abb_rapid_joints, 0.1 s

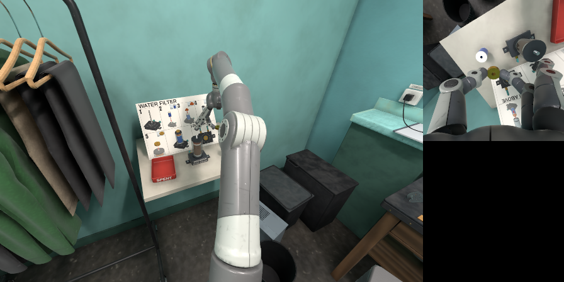R joints 52 40 28 44 -60 122 -119, 562 -420 191, 0 0 -100, 71 70 0, 24, tips 0 -25 175, 30 102 174, 0 23 178, -30 107 171. Torso joints 561. Base. Head -41 33. Camera 7 98 600, 63 -54 -55, -65 -76 0
MoveAbsJ [51.7,39.9,27.8,44.3,-59.8,122.4,-119.5], vmax, fine, tool0;
g_MoveTo 24.0;
Set_thumb [0.0,-24.6,175.5];
Set_index [30.3,102.2,173.9];
Set_middle [0.0,22.7,177.7];
Set_ring [-30.3,107.3,170.8];
Set_torso [561.1];
Set_base [0.0,0.0,0.0];
Set_head [-40.6,33.5];

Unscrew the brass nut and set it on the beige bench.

MoveAbsJ [53.2,40.6,26.7,44.6,-58.0,120.0,-111.7], vmax, fine, tool0;
g_MoveTo 9.3;
Set_thumb [0.0,-17.8,173.4];
Set_index [30.3,108.1,169.5];
Set_middle [0.0,12.6,174.0];
Set_ring [-30.3,109.0,169.9];
Set_head [-40.5,33.5];
